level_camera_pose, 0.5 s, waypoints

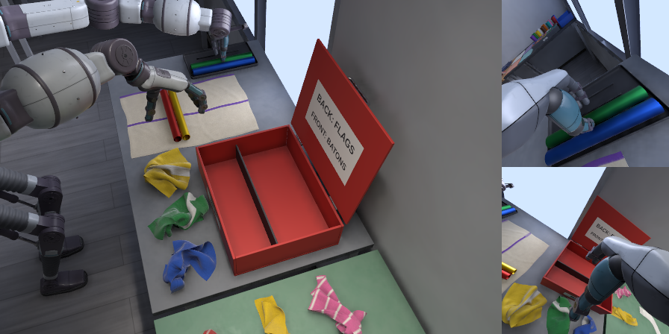R -213 850 883, 0 100 0, 95 0 32, 119, tips 21 -14 152, 30 130 154, 6 130 155. L -135 1205 1610, 0 100 -5, 32 -5 -95, 36, tips 22 -29 154, 30 -86 155, 6 -86 154. Base. Camera 1254, 0 78 63, 100 0 0
R447712471500600500595500532119t500500500i500500500m500500500 L466801653500600495532495405036t500500500i500500500m500500500 B500500500

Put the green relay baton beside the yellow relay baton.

L466805652501600495532495405037
